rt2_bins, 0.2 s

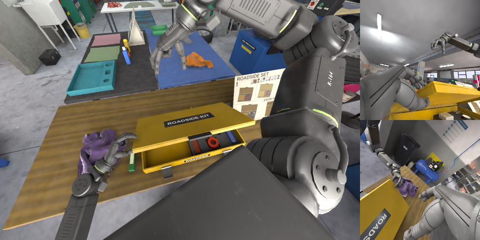R 440 -202 1201, 0 0 -100, 34 94 0, 76, tips 13 -5 104, 20 83 106, 6 84 105, -9 34 55, -18 33 50. L 386 1 978, -4 -97 -26, -72 21 -67, 27, tips 12 -19 104, 20 -58 105, 5 -59 105, -8 -34 55, -18 -33 50. Base. Head -31 54. Camera 116 -40 1413, 50 -31 -81, -52 -85 0

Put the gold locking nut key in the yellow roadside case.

0 132 121 113 128 128 128 88 128 135 128 128 121 128 128 121 128 128 128 128 128 128 128 128 128 128 128 128 128 180 128 127 128 128 128 128 128 128 128 128 128 128 128 128 128 128 128 128 128 128
